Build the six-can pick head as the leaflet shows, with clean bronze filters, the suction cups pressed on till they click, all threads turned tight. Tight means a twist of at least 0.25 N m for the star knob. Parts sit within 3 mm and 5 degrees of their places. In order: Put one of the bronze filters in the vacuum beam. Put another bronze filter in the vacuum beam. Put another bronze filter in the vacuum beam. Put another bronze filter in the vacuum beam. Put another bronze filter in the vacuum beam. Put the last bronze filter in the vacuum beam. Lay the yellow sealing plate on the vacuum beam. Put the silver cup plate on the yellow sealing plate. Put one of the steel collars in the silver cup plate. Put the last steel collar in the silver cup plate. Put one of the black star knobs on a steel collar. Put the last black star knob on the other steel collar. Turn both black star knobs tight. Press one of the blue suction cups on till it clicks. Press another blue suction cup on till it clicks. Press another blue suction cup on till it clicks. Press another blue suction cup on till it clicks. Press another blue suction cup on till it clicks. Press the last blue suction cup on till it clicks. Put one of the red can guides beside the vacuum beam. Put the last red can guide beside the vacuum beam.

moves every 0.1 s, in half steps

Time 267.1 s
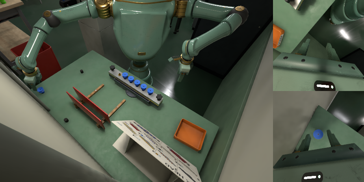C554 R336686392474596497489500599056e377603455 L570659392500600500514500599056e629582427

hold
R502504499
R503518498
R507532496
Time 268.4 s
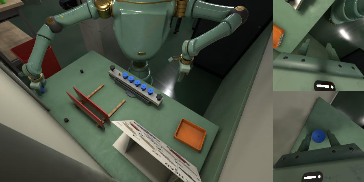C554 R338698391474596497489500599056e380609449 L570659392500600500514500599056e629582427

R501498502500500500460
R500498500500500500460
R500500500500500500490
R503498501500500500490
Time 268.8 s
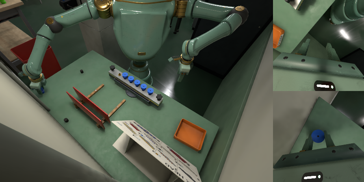C554 R338698391474596497489500599036e380609449 L570659392500600500514500599056e629582427

R509488504499502498490
R522478506499506498500
R549474509499512498500
R575474514501516497500
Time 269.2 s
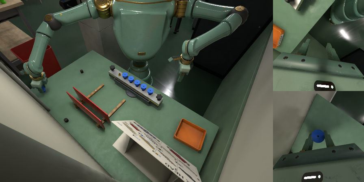C554 R343695392474597498493501600036e378606453 L570659392500600500514500599056e629582427

R595474517501520497500
R606476520500524496500
R610476519500524496500
R609478520502524496500
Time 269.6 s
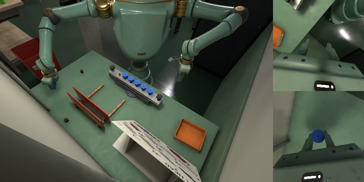C554 R364689396476597501508501600036e376601460 L570659392500600500514500599056e629582427

R613478520502524496500
R612480521501526497500
R610478519501526497500
R611478519501524497500
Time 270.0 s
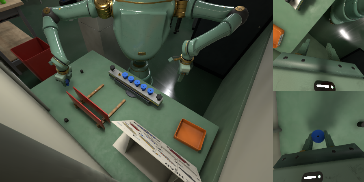C554 R387685400477597505526501597036e376601459 L570659392500600500514500599056e629582427

R613478520501524497500
R610480519502524499500e512506461
R611478519503526498500e516506452
R611478519503526498500e521506444
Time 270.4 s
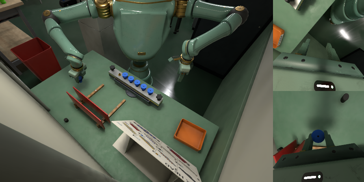C554 R410680404479597509543501590036e378602452 L570659392500600500514500599056e629582427

R612478521502524499500
R613478520502524499500
R614478522502524499500
R612478521502524499500
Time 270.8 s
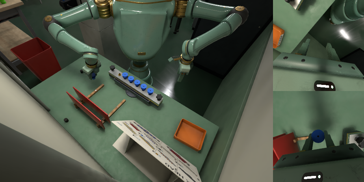C554 R433675408481597513558500582036e384604439 L570659392500600500514500599056e629582427

R612478521503524501500
R612478518503526501500
R612480518503524501500
R608480519502524499500
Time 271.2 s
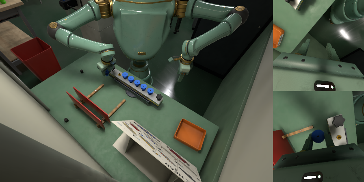C554 R456671412483597518571500570036e397604422 L570659392500600500514500599056e629582427

R599486519502522499500
R585492515503518501500
R557502511502512499500
R529510506502508499500
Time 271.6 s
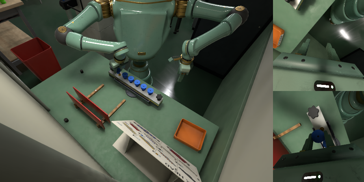C554 R473669415484597521580500561036e411602411 L570659392500600500514500599056e629582427

R511508503
R503502501
hold
hold
hold
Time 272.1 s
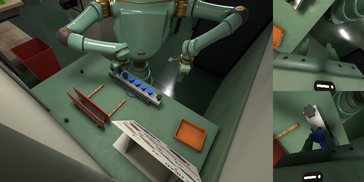C554 R475670415485596522581499559036e412603410 L570659392500600500514500599056e629582427

R498504504
R497506506
R498508508
R500508507
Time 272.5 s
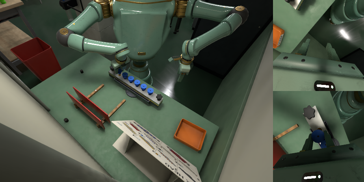C554 R474672416485596522581499559036e411604410 L570659392500600500514500599056e629582427

R498508508
R498506508
R498508508
R500508507
